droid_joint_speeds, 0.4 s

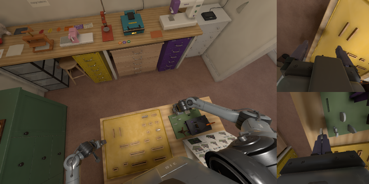R joints -5 54 -42 87 -41 -33 4, 244 -397 100, 0 0 -100, -98 17 0, 6. L joints -25 19 3 103 -58 -67 65, 240 300 158, 0 0 -100, 7 -100 0, 93. Torso joints 723. Base. Head -23 69. Camera 211 -22 1050, 33 -14 -93, -39 -92 0

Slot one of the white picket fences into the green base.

[-0.15, 0.27, 0.02, -0.31, 0.19, 0.53, -0.30, 1.00, 0.00, 0.00, 0.00, 0.00, 0.00, 0.00, 0.00, 0.01, 0.000, 0.000, 0.000, 0.000, 0.00, 0.00]
